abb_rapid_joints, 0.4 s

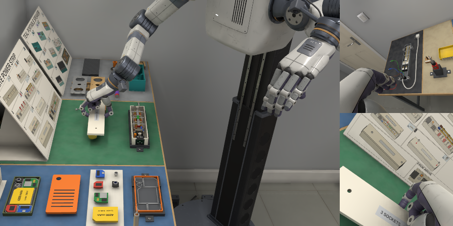R joints 13 45 -49 107 1 -75 86, 459 -277 54, 0 0 -100, 85 -52 1, 35, tips 15 13 113, 15 80 112, 6 45 63, -10 42 56, -22 42 51. L joints -9 75 41 120 78 -89 19, 428 455 466, 0 0 -100, -100 0 0, 96, tips 15 12 123, 21 -106 124, 4 -106 125, -13 -107 122, -28 -104 102. Torso joints 879. Base. Camera 1131 881 846, -58 -65 -49, -78 62 10
T_ROB_R: MoveAbsJ [12.6,44.9,-49.3,106.8,0.7,-75.3,86.3], vmax, fine, tool0;
T_ROB_R: g_MoveTo 34.8;
T_ROB_R: Set_thumb [14.7,12.6,113.0];
T_ROB_R: Set_index [15.0,79.7,112.1];
T_ROB_R: Set_middle [6.0,45.1,62.7];
T_ROB_R: Set_ring [-9.9,42.0,56.3];
T_ROB_R: Set_little [-21.9,41.6,50.7];
T_ROB_L: MoveAbsJ [-9.4,74.9,40.7,119.5,77.7,-89.3,19.1], vmax, fine, tool0;
T_ROB_L: g_MoveTo 96.0;
T_ROB_L: Set_thumb [15.0,12.0,123.1];
T_ROB_L: Set_index [21.1,-105.6,124.2];
T_ROB_L: Set_middle [4.0,-106.2,125.3];
T_ROB_L: Set_ring [-12.6,-106.9,121.5];
T_ROB_L: Set_little [-28.2,-104.4,102.2];
Set_torso [878.9];
Set_base [0.0,0.0,0.0];

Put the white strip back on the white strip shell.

T_ROB_R: MoveAbsJ [3.2,43.0,-53.6,118.1,-10.4,-84.5,93.1], vmax, fine, tool0;
T_ROB_R: g_MoveTo 19.7;
T_ROB_R: Set_thumb [15.7,27.2,110.4];
T_ROB_R: Set_index [16.9,66.3,108.5];
T_ROB_R: Set_middle [6.0,45.1,62.6];
T_ROB_R: Set_ring [-10.4,41.5,56.9];
T_ROB_R: Set_little [-21.3,40.8,51.4];
T_ROB_L: MoveAbsJ [-9.5,74.8,40.6,119.6,77.6,-89.2,19.1], vmax, fine, tool0;
Set_base [0.0,0.1,0.0];
